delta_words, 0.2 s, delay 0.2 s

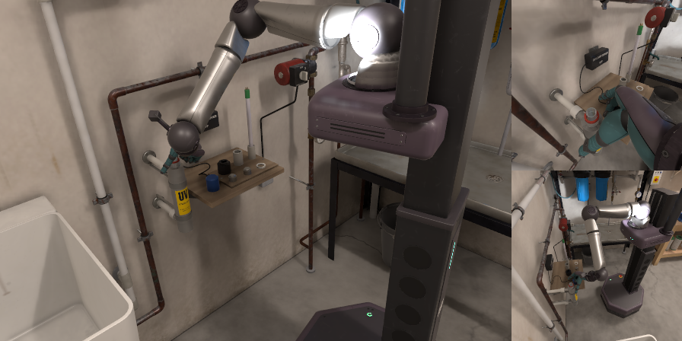R -272 519 1058, -54 78 31, 44 -5 89, 72, tips 15 -12 123, 15 105 124, 6 44 75, -10 40 66, -21 38 60. Base. Camera 663, -3 47 88, 100 6 0

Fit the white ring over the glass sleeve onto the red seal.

R right 29 up 27 near 6 tipnear 1 ccw 1 tipright 1 close 25t500516501i500479493m500500500r500500500l500501500
